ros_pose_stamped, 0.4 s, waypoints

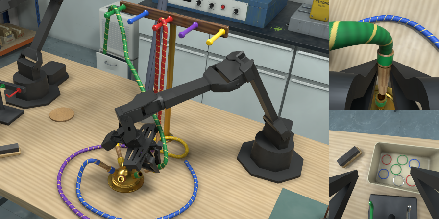R 322 -481 195, 52 16 -84, 11 -99 -11, 66. L 358 185 97, -23 39 -89, 97 7 -22, 11. Camera 1164 497 862, -78 -29 -55, -38 93 5
right_pose: {position: {x: 0.3224, y: -0.4807, z: 0.1954}, orientation: {x: -0.958, y: -0.040, z: -0.275, w: 0.070}}
right_gripper: {position: 0.0660}
left_pose: {position: {x: 0.3575, y: 0.1854, z: 0.0969}, orientation: {x: -0.679, y: -0.697, z: -0.061, w: 0.221}}
left_gripper: {position: 0.0111}

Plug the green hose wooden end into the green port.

right_pose: {position: {x: 0.3226, y: -0.4807, z: 0.1956}, orientation: {x: -0.958, y: -0.040, z: -0.275, w: 0.070}}
left_pose: {position: {x: 0.3575, y: 0.1854, z: 0.0971}, orientation: {x: -0.679, y: -0.697, z: -0.061, w: 0.220}}
left_gripper: {position: 0.0011}
